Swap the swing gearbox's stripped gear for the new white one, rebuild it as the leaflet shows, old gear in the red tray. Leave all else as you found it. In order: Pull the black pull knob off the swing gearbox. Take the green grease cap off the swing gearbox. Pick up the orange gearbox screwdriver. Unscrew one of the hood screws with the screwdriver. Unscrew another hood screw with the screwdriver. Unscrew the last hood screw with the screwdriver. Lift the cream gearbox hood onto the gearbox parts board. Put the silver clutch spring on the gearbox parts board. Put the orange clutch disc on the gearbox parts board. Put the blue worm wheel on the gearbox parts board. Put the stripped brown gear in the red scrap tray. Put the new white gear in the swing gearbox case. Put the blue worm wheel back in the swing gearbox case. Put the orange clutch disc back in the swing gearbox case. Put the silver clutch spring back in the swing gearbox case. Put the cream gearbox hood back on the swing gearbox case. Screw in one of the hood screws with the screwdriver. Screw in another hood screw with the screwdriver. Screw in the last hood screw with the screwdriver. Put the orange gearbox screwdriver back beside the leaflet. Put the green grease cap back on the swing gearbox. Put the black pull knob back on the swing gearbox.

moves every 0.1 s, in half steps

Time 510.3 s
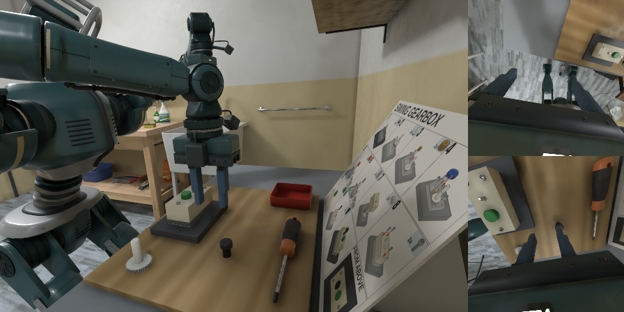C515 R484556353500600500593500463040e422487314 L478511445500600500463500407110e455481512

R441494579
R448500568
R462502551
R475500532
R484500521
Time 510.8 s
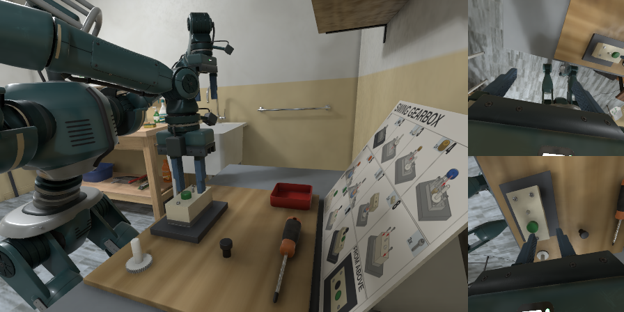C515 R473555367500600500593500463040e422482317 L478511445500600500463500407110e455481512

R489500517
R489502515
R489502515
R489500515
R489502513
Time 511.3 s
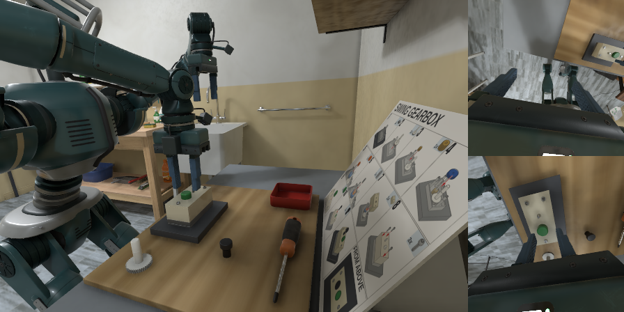C515 R469555372500600500593500463040e422481318 L478511445500600500463500407110e455481512

R491504511
R495502508
hold
hold
hold
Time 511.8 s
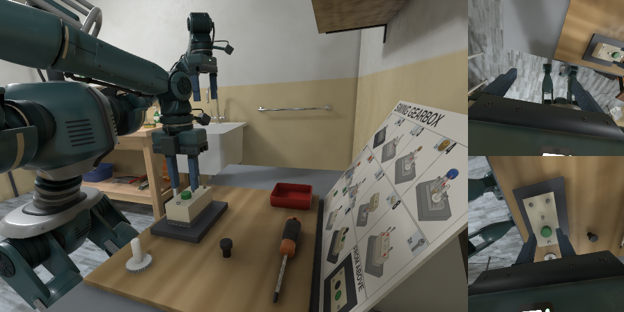C515 R469556373499600500593501463040e423481318 L478511445500600500463500407110e455481512

hold
R500510500
R500520498
R500524498
R500522500
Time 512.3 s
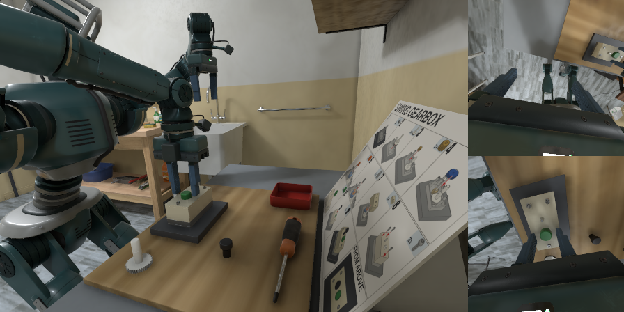C515 R469560373499600500593501463040e423483318 L478511445500600500463500407110e455481512

hold
R500504500
hold
R500500500
R500500500500502500460
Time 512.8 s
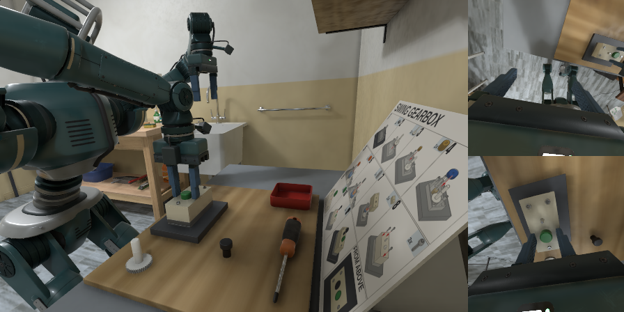C515 R469561373499600500593501463040e424483318 L478511445500600500463500407110e455481512

hold
R500500500500500500500
hold
hold
hold
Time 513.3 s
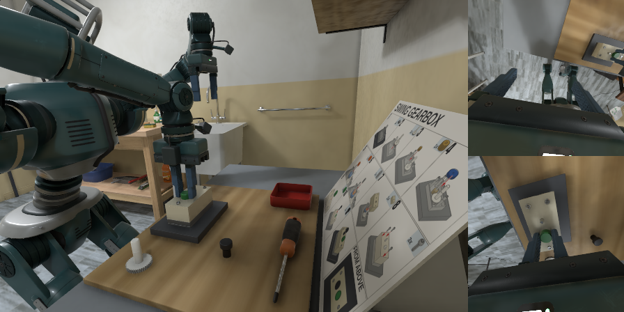C515 R469561373499600500593501462023e424483318 L478511445500600500463500407110e455481512

R500496500
R500480500
R501462494e486482497
R507466470e479486486
R513478445e474500474
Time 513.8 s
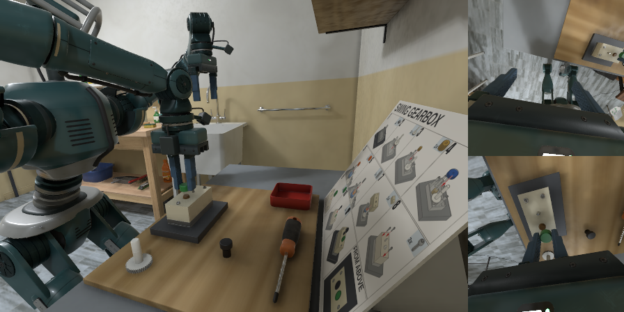C515 R470555369500600500593501462023e421481317 L478511445500600500463500407110e455481512

R519490419e469512463
R522498406e467518459
R523502400e467520461
R522510402e473522468
R519538417e486530475
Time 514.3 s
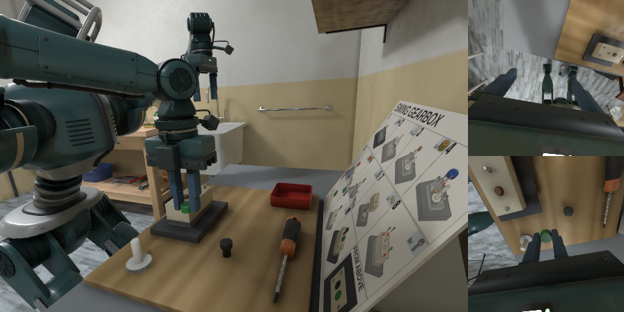C515 R475556343499600501593501462023e413486307 L478511445500600500463500407110e455481512

R513570439e500536482
R507588468e509540489
R503588492e515550491
R500570502e511544493
R500546500
